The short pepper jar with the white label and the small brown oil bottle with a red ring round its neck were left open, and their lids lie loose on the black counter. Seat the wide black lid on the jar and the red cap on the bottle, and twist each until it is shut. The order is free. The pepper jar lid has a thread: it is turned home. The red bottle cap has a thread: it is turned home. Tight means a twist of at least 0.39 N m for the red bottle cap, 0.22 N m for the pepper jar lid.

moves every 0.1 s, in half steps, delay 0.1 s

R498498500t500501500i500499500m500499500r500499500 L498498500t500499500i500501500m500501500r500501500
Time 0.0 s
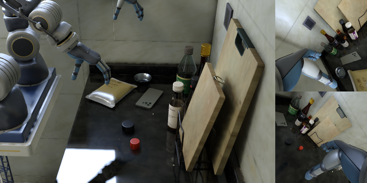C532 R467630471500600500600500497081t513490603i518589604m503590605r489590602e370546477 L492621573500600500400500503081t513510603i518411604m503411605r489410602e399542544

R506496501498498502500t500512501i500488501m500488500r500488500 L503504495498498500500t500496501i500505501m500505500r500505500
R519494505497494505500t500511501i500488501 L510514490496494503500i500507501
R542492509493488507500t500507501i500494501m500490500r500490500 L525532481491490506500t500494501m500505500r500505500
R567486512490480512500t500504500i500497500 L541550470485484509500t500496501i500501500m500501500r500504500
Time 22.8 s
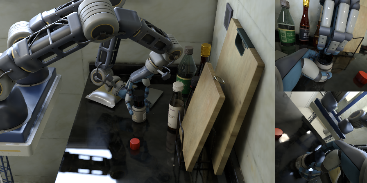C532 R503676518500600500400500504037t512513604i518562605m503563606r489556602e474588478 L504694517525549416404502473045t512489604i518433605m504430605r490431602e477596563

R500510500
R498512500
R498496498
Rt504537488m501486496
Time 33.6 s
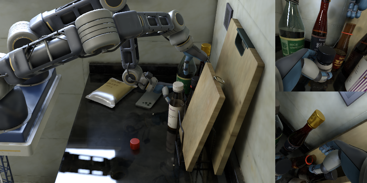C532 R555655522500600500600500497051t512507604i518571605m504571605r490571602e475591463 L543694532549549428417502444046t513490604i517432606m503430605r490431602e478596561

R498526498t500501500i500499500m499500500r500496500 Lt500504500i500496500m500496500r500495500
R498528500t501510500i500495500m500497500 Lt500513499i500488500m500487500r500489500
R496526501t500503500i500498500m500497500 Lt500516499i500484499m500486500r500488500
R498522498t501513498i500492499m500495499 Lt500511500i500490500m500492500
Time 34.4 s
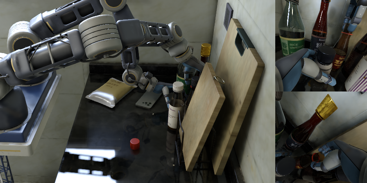C532 R555664522500600500600500496040t513513604i518566605m503566605r490568602e476594463 L543694532549549428417502444075t512505605i517418605m503417605r490417602e478596561

hold
hold
Rt500505500i500495500m500495500r500495500 L493494505
L488492514
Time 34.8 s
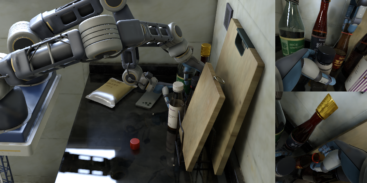C532 R555664522500600500600500496040t513513604i518565605m503565605r490567602e476594462 L542694533549549428417502444074t512504604i517418605m503417605r490417602e477596561

R498496500i500495500m500495500r500495500 L480488526
Rt500504500i500495500m500495500r500495500 L472484534e485486529
Rt500504500i500495500m500495500r500495500 L463480529498500498500
Rt500504500i500495500m500495500r500495500 L454482514495500497500
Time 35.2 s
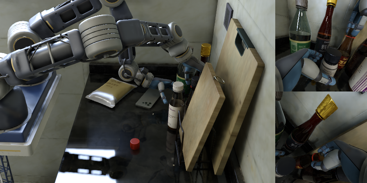C532 R555664522500600500600500496028t513518605i518559605m503559605r490560602e476594463 L537691539550548428417502444074t512504604i517418605m503417605r490417602e474593566

Rt500504500i500495500m500495500r500495500 L443486488491500494500
Rt500504500i500495500m500495500r500495500 L437486467486502492500
R498498498t499500500i500495500m500501500r500495500 L438490450484504493500
Rt500504499i500499499m500499499r500494500 L443492441484506493500e510522500
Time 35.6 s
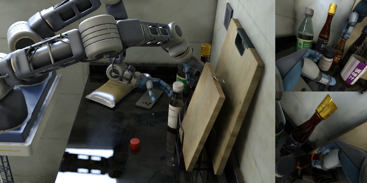C532 R555664522500600500600500496022t513520605i518554606m503555606r490554602e476594463 L524688533551539423416501445074t512504604i517418605m503417605r490417602e474593568

Rt500511497i500496498m500497498 L450496436484508493500e514528497
Rt501518495i500493497m500495498 L457496433486512492500e517532491
R498492500t501513497i500493499m500496499 L463498431488514492500
R498482500i499493498m500495499 L469498439488512492500
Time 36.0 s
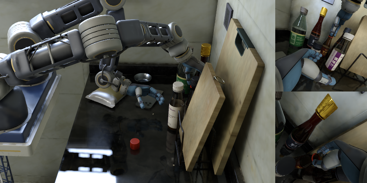C532 R555664522500600500600500496020t513523604i518555605m503556605r490550602e476594462 L515687518546528416412500452074t512504604i517418605m503417605r490417602e478599566

R498458500t501512497i499492498 L475500454491510496500
R498434500t501514496i499491497m501494498e489480494 L485498472493506497500
R498414500t501516495i500490497m501493497 L492498487
R496406499t501517495
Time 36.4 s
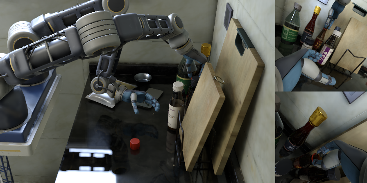C532 R555652522500600500600500496020t513523604i518554605m503556606r490550602e474590462 L511687511543522413410500456074t512504604i517418605m503417605r490417602e480603563

R486410503
R473424507i499490497
R448450514
R422474518
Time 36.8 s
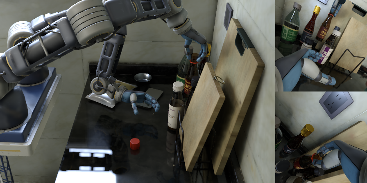C532 R549636524500600500600500496019t513523604i518554605m504556605r490550602e468581462 L511687511543522412410500456074t512504604i517418605m503417605r490417602e480603563

R408488519
R405494513500502500500e461458485
R408498496500508500500e458460481
R411498480500512500500
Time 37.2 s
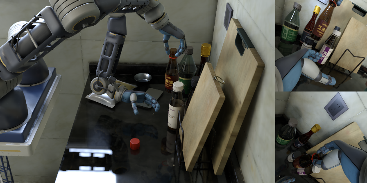C532 R529636526501600500600499494019t513523604i518554605m504556605r490550602e459571458 L511687511543522412410500456074t512504604i517418605m503417605r490417602e480603563

R414498463500516500500
R418504454500518500500
R434520461500514502500
R454540472500510502500
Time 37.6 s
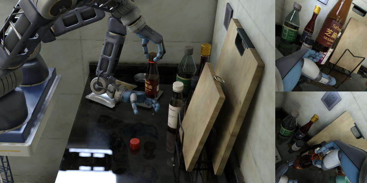C532 R512638517501600500598499482019t513523604i518554605m504556605r490550602e447561454 L511687511543522412410500456074t512504604i517418605m503417605r490417602e480603563

R477562486500506500500e518514497
R491574496e541530503
R496578501e546536506
R498570500t502517495
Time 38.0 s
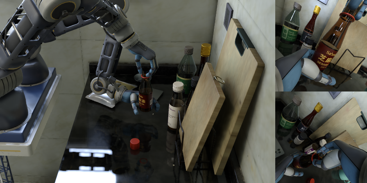C532 R509654516501600500598499479019t513523604i518554605m504556605r490550602e453566455 L511687511543522413410500456074t512504604i517418605m503417605r490417602e480603563

R498554500
R498538500
R498522498
R498508498
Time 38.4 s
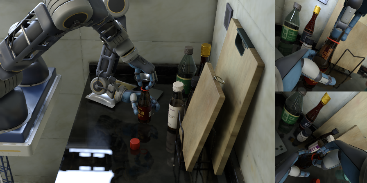C532 R509664515501600500598500480019t514523604i518554605m504556605r490550602e458571456 L511687511543522413410500456074t512504604i517418605m503417605r490417602e480603563

R498500500
R498498500
hold
hold
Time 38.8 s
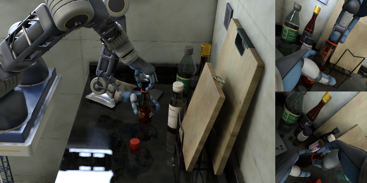C532 R509664516501600500598499480019t514523604i518554605m504556605r490550602e459571456 L511687511543522413410500456074t512504604i517418605m503417605r490417602e480603563

Rt501509498i499495499m500497499 L500498498t500494500i500505500m500505500r500505500
Rt500499500i500499500m500499500 L502498498
Rt500498500i500502500m500502500r500502500 L503498495i500505500m500505500r500505500
Rt500496500i500504500m500504500r500505500 L503498495t500495500i500505500m500505500r500505500
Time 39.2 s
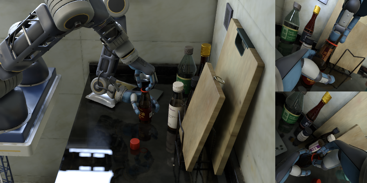C532 R509664515501600500598499480022t514521605i518555606m503556605r490550602e459571456 L512687510543522412410500456064t513499604i517422605m503422605r490422602e480603563

Rt500491500i500512500m500511500r500517500 L501498496t500494500i500505500m500505500r500505500
Rt499488500i500515500m500512500 L502498498i500505500m500505500r500505500
R498490500t499491500i500510500 Lt500495500i500505500m500505500r500505500
R498478498r500507500 Lt500495500i500505500m500505500r500505500
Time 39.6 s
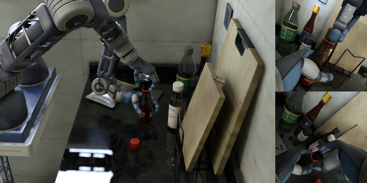C532 R509663516501600500598499480045t513511605i518569606m503568605r490566602e458570456 L512687510543522412410500456053t513493604i517428605m503427605r490428602e480603562

R496466489500496500500t500499500m500501500 Lt500495500i500505500m500505500r500505500
R492460477500490500500e466476470 Lt500496500i500505500m500505500r500505500
R486466454500480500500e452476450 Lt500496500i500505500m500505500r500505500
R482480434500472500500e442476435 Lt500496500i500505500m500505500r500505500
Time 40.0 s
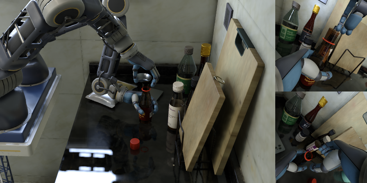C532 R508656510501600500599499488047t513509605i518569606m503569605r490569602e450565450 L512687510543522412410500456042t513488604i517434605m503433605r490434602e480603562

R487498429502466500500e448490428 Lt500496500i500505500m500505500r500505500
R494514432502464498500e464508427 Lt500496500i500499500m500505500r500505500
R504536442503464495500e488532425 Lt500496500m500505500r500505500
R512550455507466493500e506554424 Lt500496500m500505500r500505500
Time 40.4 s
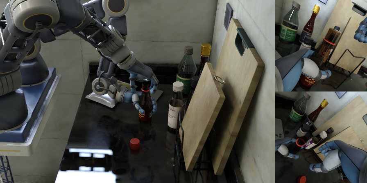C532 R507659496502600502599497514047t513509605i518569606m503569605r490569602e442567434 L512687510543522412410500456033t513483604i517436605m503439605r490440602e480603563

R514554463506466491500e513564426 Lt500496500m500505500r500505500
R510550468504464491500e511562435 Lt500496500m500505500r500505500
R507544472503464493500e505550448 Lt500499500m500505500r500499500
R504536475501464494500e499536464 Lt500501500m500505500
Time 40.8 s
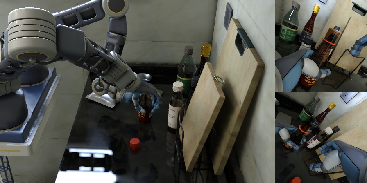C532 R510671488507600507591491540047t513509605i518569606m503569605r490569602e444579420 L512687510543522412410500456028t513481605i517435605m503445605r490443602e480603562

R500528478499464494500e499522482 Lm500505500
R497524482497464496500e499504496 Lm500505500
R493518485498466498500 Lt500499500m500501500
R492512487498466498500 Lt501485497i500508499m500503498r500502500
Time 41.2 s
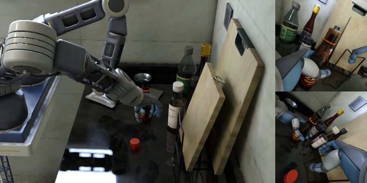C532 R510677484508599508576489564047t513509605i518569606m503569605r490569602e444581418 L512687510543522413410500456027t512482605i517435605m503450606r490441602e480603562

R490510490496464499500 Lt503472490i500515497m500506496r500504499
R488508490496464499500 Lt504465485i500520495m500510495r500505499
R488504490496464499500 Lt503472487i500515496m501511495r500506498
R486502492494464501500 Lt502474489i500513497m501512495
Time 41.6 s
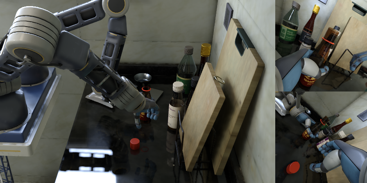C532 R508679482507600507556490582047t513509605i518569606m503569605r490569602e445576424 L512687510543522413410500456012t514472602i517444603m503451604r490444602e480603562

R485500495494464503500 Li500511498r500506499
R485500495494464501500 Lm500510496r500505499
R484500493494464501500
R483498495494464503500
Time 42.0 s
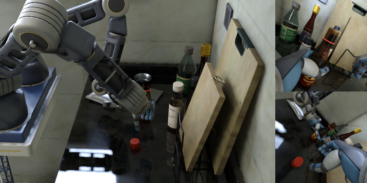C532 R504679480504600504531495595047t513509605i518569606m503569605r490569602e448573431 L512687510543522412410500456013t513474602i518445603m503452603r489445601e480603562

R483498495496464503500
R481500495496466503500
R481506497494468503500
R487514496494472503500
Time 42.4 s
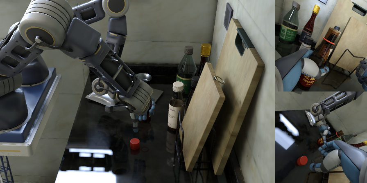C532 R501680479501600501505499600047t513509605i518569606m503569605r490569602e451573435 L512687510543522413410500456013t513474602i518445603m503452603r489445601e480603563

R490530500498480502500
R494544499500490500500
R496542501500496500500
R498528500
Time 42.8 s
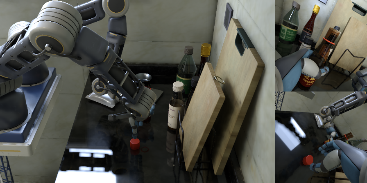C532 R499688479500600500495500600047t513509605i518569606m503569605r490569602e456579433 L512687510543522413410500456013t513474602i518445603m503452603r489445601e480603562

R498512500
hold
Lt502472488i499510498m501508497r501505499
hold
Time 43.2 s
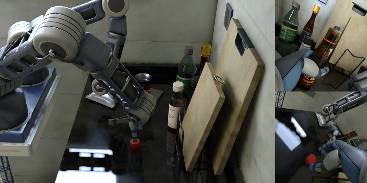C532 R499690479500600500495500600047t513509605i518569606m503569605r490569602e457580433 L512687510543522413410500456013t513474602i518445603m503452603r489445601e480603562

R498500500
R498504500
R500510500
R500520500
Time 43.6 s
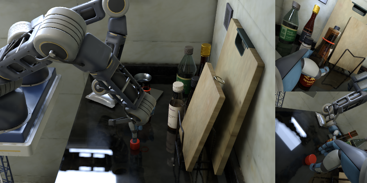C532 R500691479500600500495500600047t513509605i518569606m503569605r490569602e457581433 L512687510543522413410500456013t513474602i517444603m504452604r490445602e480603562

R498530500e517520503
R498532500e519522503
R498530500e516524497
R498522498e511520494
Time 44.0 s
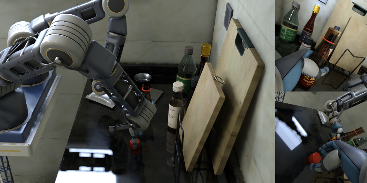C532 R500698479500600500495500600047t513509605i518569606m503569605r490569602e461586432 L512687510543522412410500456013t513474602i517445603m504452604r490445602e480603562

R498514500e508514497 Lt501473488r500506498
Re504508499
R498500500
hold
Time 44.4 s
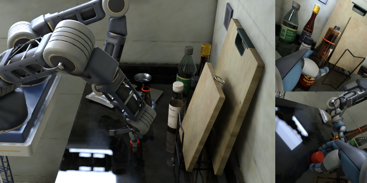C532 R500701479500600500495500600047t513509605i518569606m503569605r490569602e462588432 L512687510543522412410500456013t512474602i517445603m504452604r489445601e480603562

hold
Rt500505500i500495500m500495500r500495500
L498498500500502500500
Rt500505500i500495500m500495500r500495500
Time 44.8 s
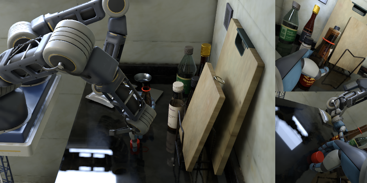C532 R500700479500600500495500600041t513512605i518566606m503566605r490566602e461588432 L512687510542522412410500457013t512474602i517445603m504452604r489445601e480603563

Rt500505500i500494500m500495500r500495500
Ri500494500m500495500r500495500
Rt500504500i500494500m500495500r500494500
Rt500504500i500493500m500495500r500494500
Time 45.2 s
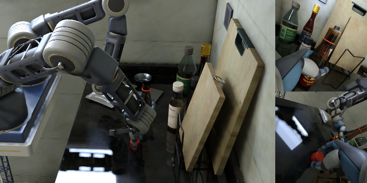C532 R500700479500600500495500600030t513517605i518559606m503560605r490560602e461588432 L512687510542522412410500457013t512474602i517445603m504452604r489445601e480603563

Rt500505500i500496500m500495500r500494500
Rt500500499i500499500m500494500r500494500
Rt500505499i499496499m500499499r500494500
Rt501511498i499493498m500499499
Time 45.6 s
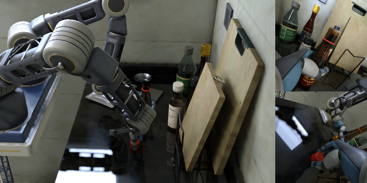C532 R500700479500600500495500600028t513516605i518557606m503557606r490553603e461588432 L512687510542522412410500457013t512474602i517445603m504452604r489445601e480603563

R498496500t501516497i499491498m500498499 L498496498
R498486500498496500500m500497499 Lt502473489i500509498r501506498
R498472500498490500500i500491498m500496499 L495492497
R498452500500482500500i500490497m500495498 L493488493500502500500
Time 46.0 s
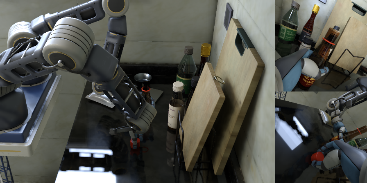C532 R500698479500600499491501600026t513519604i518557606m503558606r490551602e461585434 L512687510542522412410500457013t512474602i517445603m504452604r490445601e480603562

R498434502500474500500 L490486488500504500500
R499434504500470500500t501514497 L484488479500512498500
R499444508500468500500 L479492471499520496500
R502452510500464500500t501515497 L479498471500520498500
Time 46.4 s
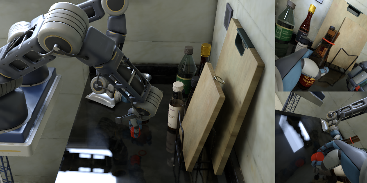C532 R500684480500600500470501595026t513518605i518556606m503557605r490551602e458578438 L509685505535521409406501465013t512474602i517445603m504452604r490445601e480601561

R502454510500464500500 L482502477500516498500
R500456510500464500500 L487506482500510498500
R499456508500464500500 L490508490
R500456510500464500500 L493504495
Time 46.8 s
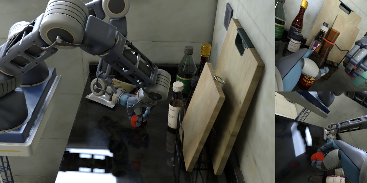C532 R500675482500600500445501583026t513519605i518556606m503557605r490551602e458576443 L506686501527520406404502473013t512474602i517445603m504452604r490445601e481604559

R500458510500466500500 L495502497
R500458510500466500500 L498500498
R502456512500464500500
R500456510500464500500
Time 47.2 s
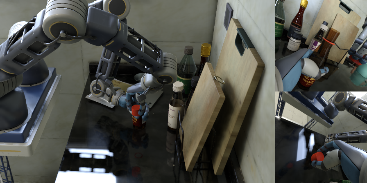C532 R501665484501600500424500565026t513519605i518556606m503557605r490551602e458574447 L505687500527520406404502472013t512474602i517445603m504452604r490445601e481604559

R500456510500464500500
R500456510500464500500
R500456510500464500500
R500460512500464500500 Lt503473489i500508499r501507497
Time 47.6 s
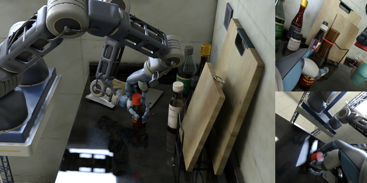C532 R501656486501600500409500542026t513519605i518556606m503557605r490551602e459573451 L505687500527520406404502472013t512474602i517445603m504452604r490445601e481604559

R501466518500466500500
R501476530498468500500
R502486542498470500500
R503496552500472500500
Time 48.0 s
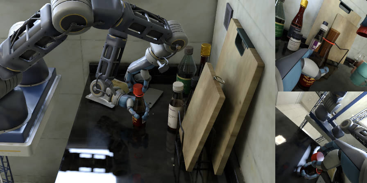C532 R502651493500600500402500518026t513519605i518556606m503557605r490551602e461573457 L505687500527520406404502472013t512474602i517444604m504452604r490446601e481604559

R504502556500474500500
R502504557500474500500
R503506550500476500500
R502510536500484500500
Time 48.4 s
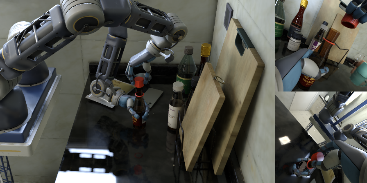C532 R503652504500600500400500498026t513519605i518556606m503557605r490551602e466577466 L505687500527520406404502472013t512474602i517444604m504452604r490446601e481604559

R500514520500492500500
R498512511
R498510502
hold
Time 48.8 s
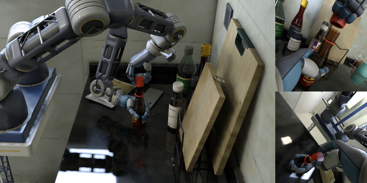C532 R503655508500600500400500495026t513519605i518556606m503557605r490551602e468579468 L505687500527520406404502472013t512474602i517444604m504452604r490446601e481604559

hold
hold
R498500498 L498498498
R497502494 L498498498500500500500
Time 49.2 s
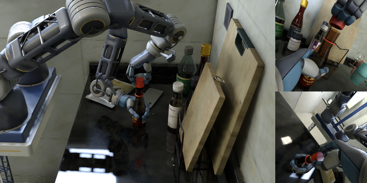C532 R503655507500600500400500495026t513519605i518556606m503557605r490551602e468580468 L505687500527520406404502472013t512474602i517444604m504452604r490446601e481605559

R497506494500498500500 L497498496498500500500
R497508496
R498508498
R498508500
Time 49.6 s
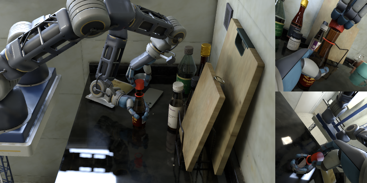C532 R503657506500600500400500494026t513519605i518556606m503557605r490551602e468580467 L505687500527519406404502472013t512474602i517444604m504452604r490446601e481605559

R498510500 Lt504473490i500510498r500506498
R498510500
R498510500
R496510501 L498498500
